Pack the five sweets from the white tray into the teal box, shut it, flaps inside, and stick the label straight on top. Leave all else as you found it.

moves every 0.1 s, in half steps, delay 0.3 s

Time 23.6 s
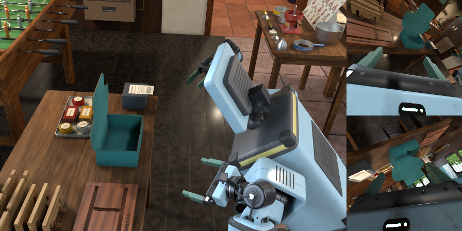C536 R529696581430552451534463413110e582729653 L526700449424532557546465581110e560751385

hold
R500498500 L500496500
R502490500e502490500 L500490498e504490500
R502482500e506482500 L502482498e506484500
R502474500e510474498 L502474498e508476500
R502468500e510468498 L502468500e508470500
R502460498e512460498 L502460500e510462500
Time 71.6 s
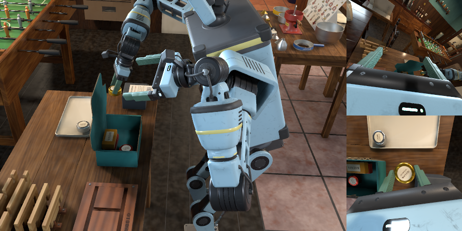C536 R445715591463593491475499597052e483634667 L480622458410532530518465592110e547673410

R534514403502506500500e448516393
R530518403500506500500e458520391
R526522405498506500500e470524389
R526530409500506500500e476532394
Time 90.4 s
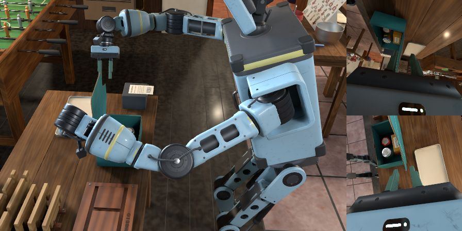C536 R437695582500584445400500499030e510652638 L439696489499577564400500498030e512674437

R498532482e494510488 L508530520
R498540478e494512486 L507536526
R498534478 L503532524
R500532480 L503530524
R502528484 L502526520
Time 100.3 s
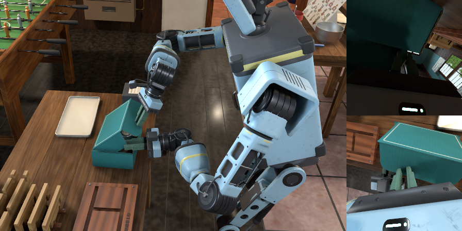C536 R477709525459590483460500592013e503666612 L467723511401505489512512401014e547717444

L509502472489536452540e486438408
L493500466489540450533e474420405
L485498462489542454500e472406405
L485498460489542458500e474398413
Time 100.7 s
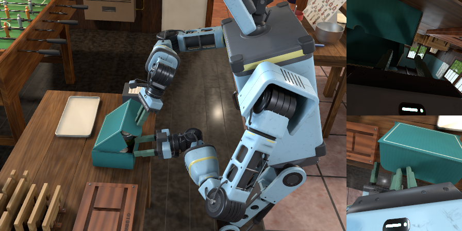C536 R477709526459590483460500592013e503666612 L478723508402520499503507400067e552714434

L483494460489540462500e479396428
L481490464491540464500
L477486466491536466500
L469480467491532468500
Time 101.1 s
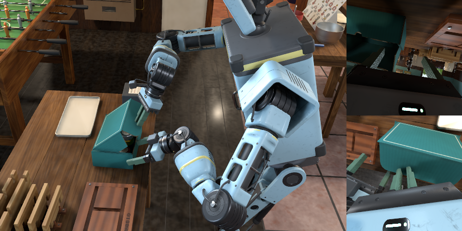C536 R477709526459590483461500592013e503666612 L476724500418552523474501403100e546695415

L463472469491528468500
L461468471493528466500
L460464479495528462500e452470521
L458464489497528458500e439486539
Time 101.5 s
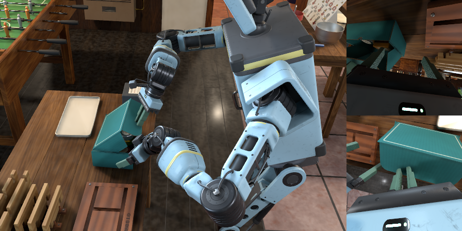C536 R477709526459590483461500592013e504666612 L471722493441572537449503414100e542676405

L456464507503526456500
L452460521509522456500
L455464533513518456500
L455472549517512462500
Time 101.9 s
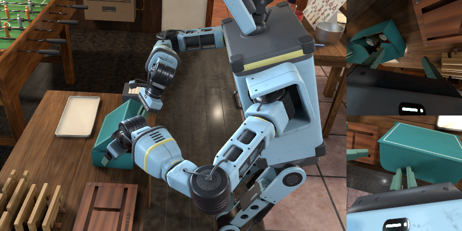C536 R477709526459590483461500592014e503666612 L462715488472586542436515425100e532669409

L453480565521506466500
L456494579519500474500
L456508591516494484500
L460526599512490496500
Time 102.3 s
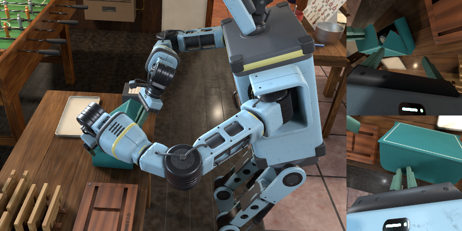C536 R477709526459590483461500592013e503666612 L452707494506585552435543437100e515666427

L460536599508486504500e480510576
L464546597506484506500
L466550595504486508500
L474550583502488506500
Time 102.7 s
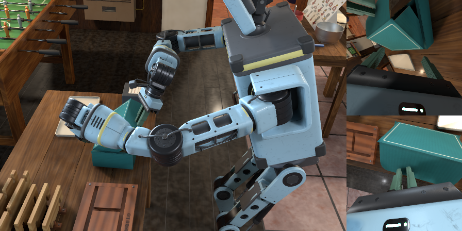C536 R477709526459590483461500592013e503666612 L443708514516577562443559442100e505668448

L479540564500488504500
L487528538
L494514516500496502500
hold
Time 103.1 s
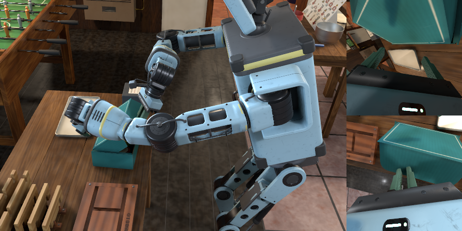C536 R477709526459590483461500592013e503666612 L437717534508575566446559440100e503670466

hold
hold
hold
hold
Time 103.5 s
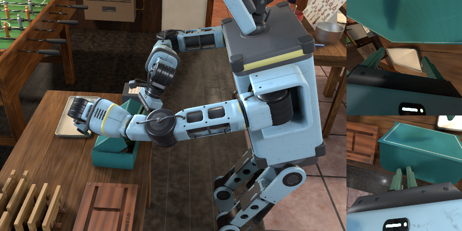C536 R477709526459590483461500592014e503666612 L435721539504574567448559438100e503671471

hold
L498500500
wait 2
L502504500
R498502498 L510518502500494496500
R494504496 L518534502500490490500
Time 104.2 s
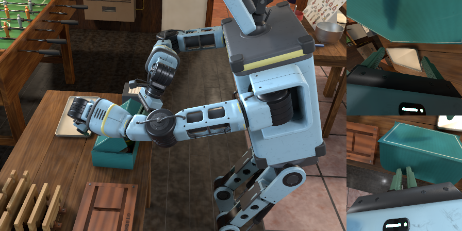C536 R477709526459590483461500592013e503666612 L435721539504575567448558438100e503671471

R492508496 L522534502500486486500
R488514496498504502500 L522524502500484484500
R482522498498510504500 L514512502500488488500
R476528503498514504500e502510494
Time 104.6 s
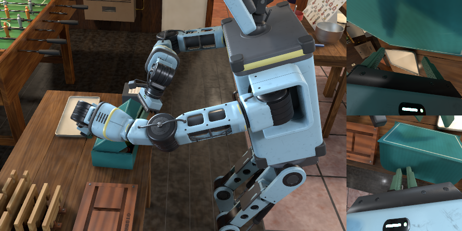C536 R476710525459590483461500592014e503666612 L439726540504574567456561435100e504676468

R470528503498510504500e500506496
R468524503500506502500
R478514502
hold
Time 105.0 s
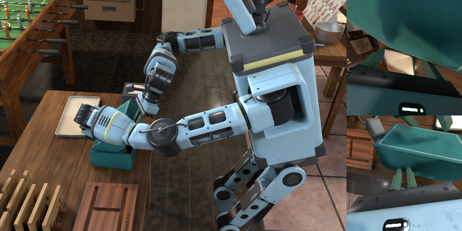C536 R472714525456589485467500594013e504668610 L440727540504574567462563432100e505677466

R496504502
hold
L506504500500500500500
R500512502 L510506498500510508500
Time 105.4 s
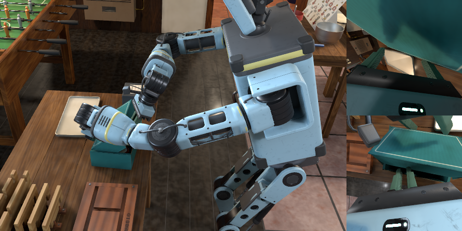C536 R469716525455588486468499595013e504668610 L440727540504574567462563432100e505677466

R506522500 L516508496500520516500e504502482
R508530500 L518508494500522520500
R508530500 L518508494500522520500
R510530502 L516510494500520520500
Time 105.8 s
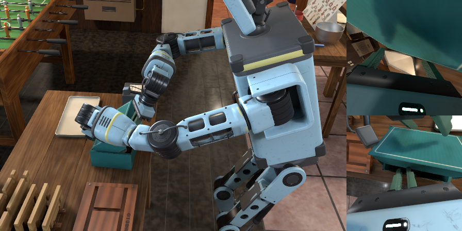C536 R470717525455588485468500595013e504669610 L441728540503574567455561435100e505678465

R512528502 L512510494500516522500
R516522502 L510512494501508526500
R520512500 L506514496501502530500
R524496499 L506514496499500532500
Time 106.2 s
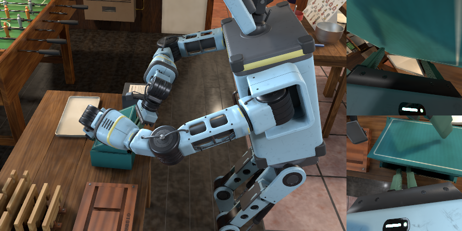C536 R472723525455588485468500595013e505672610 L444729539501574567435552444100e506679460

R528486499 L506520498499500534500
R532484499 L504518498499502536500
R532484499 L504516498499502536500
R528486499 L502516498499500534500e517512474
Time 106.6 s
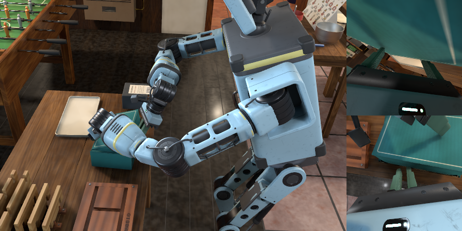C536 R477724525455588486468500595014e506674610 L445730538486572568424537446100e510683451

R522490498 L500516498499500530500
R512494500 L502512498498500518500
hold
R498500500
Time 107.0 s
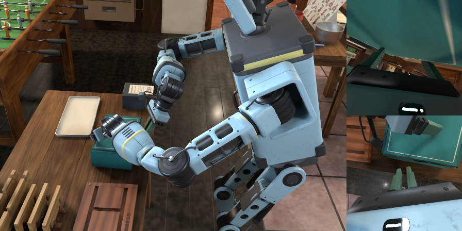C536 R484721524455588485468500595014e506674610 L445732538468565570417517447100e514687445

hold
R498500502498496500516 L500504498
R491500524492480502500e507490554 L496482496494502498500
R483500550486464502500e520486606 L494456492488502498500
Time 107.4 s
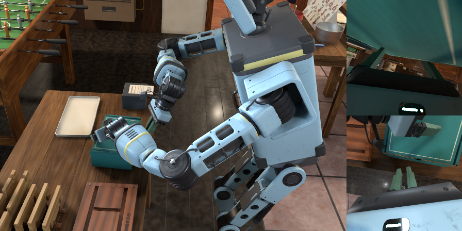C536 R484720524455588486469500595014e506674610 L445732538465562570416513447101e516688443

R480498572482450506500e539484637 L496442486480506496500
R480500580478444512500e559482647 L503454476472510493500
R484502582478444520500 L505464470468510491500
R486504582481448528500 L507468468466510489500
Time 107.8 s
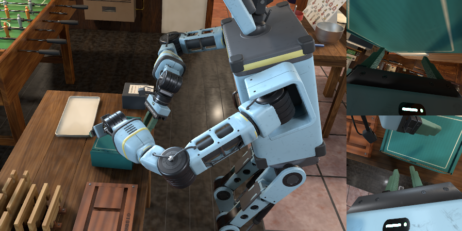C536 R482720531458586471451505587030e508672621 L444726537467567567416511447100e514684443

R488510582481456538500 L509472468466510489500
R488512582481462546500 L507470468468510491500
R494514580483470552500 L507472472470510491500
R500516576487478556500 L505474474474510491500
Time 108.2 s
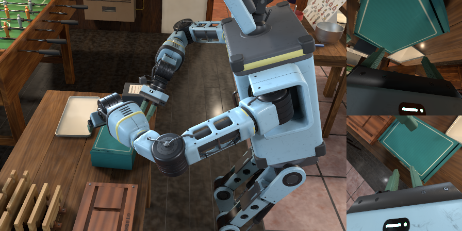C536 R478721550460573444420503560030e522669650 L445718530476583550413504452100e509673443

R509518568497484552500 L504484484484506494500
R513516560505492546500
R513512556509496540500e579530524
R515510556515500536500e572522520
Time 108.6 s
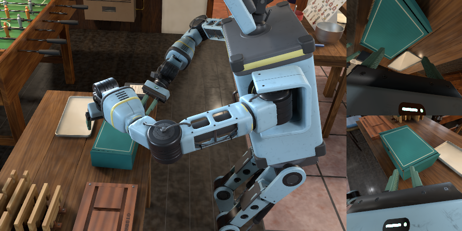C536 R478724567450549429414474543030e542670666 L446712524485593533410500457100e505664446

R513504556519506536500e572520516
R515504558521508534500e574518512
R521500568529512535500e574500514
R532500581539518535500e570478521
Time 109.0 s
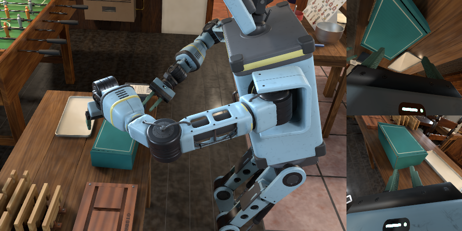C536 R481727580439540432424446537030e559676672 L447712524485593533409500457100e505663446

R534498587545524533500
R532500587549528527500
R526498585550534519500
R522496582550538511500
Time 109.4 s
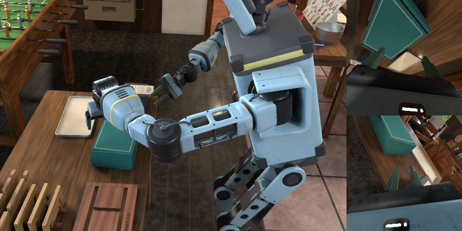C536 R487727596423537449444422528030e575675676 L447712524485593533409500457100e505663446

R519490570544538503500
R519488554536532497500
R515492534524522497500
R506498514512510498500
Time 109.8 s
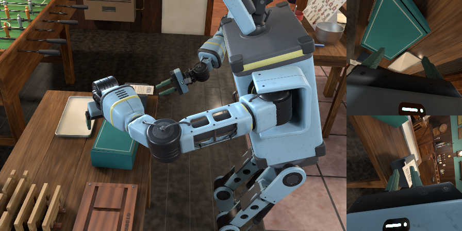C536 R493726614409539484460409508030e580667679 L447712524485593533410500457100e504663446

hold
hold
hold
hold
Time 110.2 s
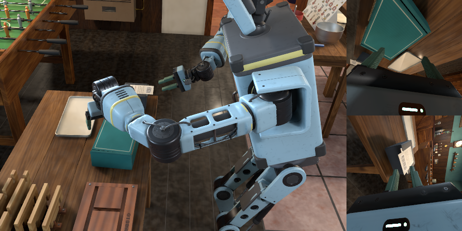C536 R495724619409541501459409500030e580667679 L447712524485593533410500457100e504663446

R484514502498500514500 L500500500500500500460
R468526505499498526500 L500500500500500500460
R462528503501498526500 L500502500500500500460
R460518503500498520500 L500500500500500500460
R462510501500500514500 L500500500500500500460
